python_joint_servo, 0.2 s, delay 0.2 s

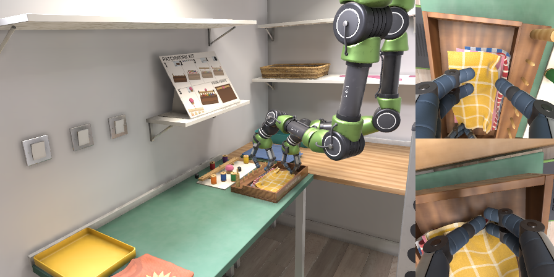R joints -10 -8 94 -10 -49 -163, 466 -169 32, -4 0 -100, -100 4 4, 0, tips 0 -8 145, 12 7 146, -12 8 146. L joints -26 1 99 -19 -64 -151, 505 52 123, 1 0 -100, 100 1 1, 27, tips 0 23 146, 12 -21 147, -12 -22 147. Torso joints 735. Base. Camera -177 1299 670, 60 -75 -28, -79 -61 -6
right.servo_j([-0.172, -0.133, 1.633, -0.179, -0.858, -2.853])
right.gripper.move(0.000)
right.move_thumb(0.000, -0.008, 0.145)
right.move_index(0.012, 0.007, 0.146)
right.move_middle(-0.012, 0.008, 0.146)
left.servo_j([-0.449, 0.020, 1.730, -0.325, -1.117, -2.636])
left.gripper.move(0.027)
left.move_thumb(0.000, 0.023, 0.146)
left.move_index(0.012, -0.021, 0.147)
left.move_middle(-0.012, -0.022, 0.147)
torso.move(0.735)
base.move(0.000, 0.000, 0.000)

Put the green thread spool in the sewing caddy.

right.servo_j([-0.174, -0.137, 1.665, -0.185, -0.887, -2.853])
right.gripper.move(0.004)
right.move_thumb(0.000, -0.011, 0.145)
right.move_index(0.012, 0.010, 0.146)
right.move_middle(-0.012, 0.010, 0.146)
left.move_thumb(0.000, 0.023, 0.145)
